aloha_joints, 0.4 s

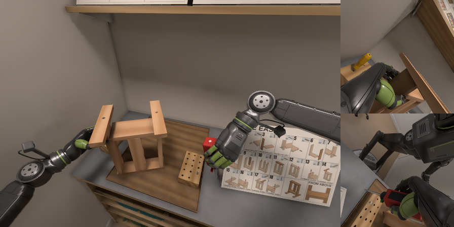R joints 85 76 -84 116 127 -77 -117, 350 -234 227, 34 31 -89, -80 59 -10, 36, tips 16 22 124, 22 74 125, 4 72 125, -12 70 122, -28 69 109. L joints 21 46 -26 99 128 -29 13, 514 138 253, -1 -100 0, -100 1 -2, 53, tips 15 -14 124, 21 -82 126, 4 -82 125, -13 -82 122, -27 -77 109. Torso joints 457. Base. Head -13 38. Camera 106 -19 639, 77 -17 -61, -22 -98 0
[0.366, 0.804, -0.452, 1.733, 2.237, -0.511, 0.233, 0.55, 0.015, -0.014, 0.124, 0.021, -0.082, 0.126, 0.004, -0.082, 0.125, -0.013, -0.082, 0.122, -0.027, -0.077, 0.109, 1.487, 1.321, -1.467, 2.030, 2.220, -1.352, -2.040, 0.37, 0.016, 0.022, 0.124, 0.022, 0.074, 0.125, 0.004, 0.072, 0.125, -0.012, 0.070, 0.122, -0.028, 0.069, 0.109, 0.457, 0.000, 0.000, 0.000, -0.222, 0.659]

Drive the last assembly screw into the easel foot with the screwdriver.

[0.367, 0.802, -0.453, 1.732, 2.236, -0.511, 0.233, 0.40, 0.018, -0.066, 0.103, 0.021, -0.052, 0.119, 0.004, -0.064, 0.121, -0.012, -0.075, 0.121, -0.027, -0.077, 0.109, 1.391, 1.374, -1.441, 1.989, 2.328, -1.154, -2.291, 0.22, 0.017, 0.062, 0.108, 0.020, 0.050, 0.119, 0.004, 0.059, 0.121, -0.012, 0.064, 0.120, -0.027, 0.068, 0.109, 0.457, 0.000, 0.000, 0.000, -0.222, 0.659]
